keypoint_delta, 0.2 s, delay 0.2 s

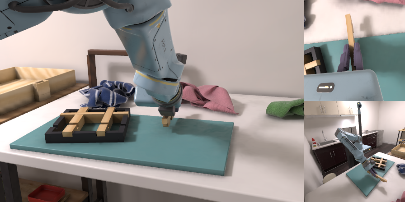R 47 242 751, 19 61 77, 97 -1 -23, 11. Camera 294, -1 29 96, 100 3 0

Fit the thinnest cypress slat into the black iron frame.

R505469496485499501466500511
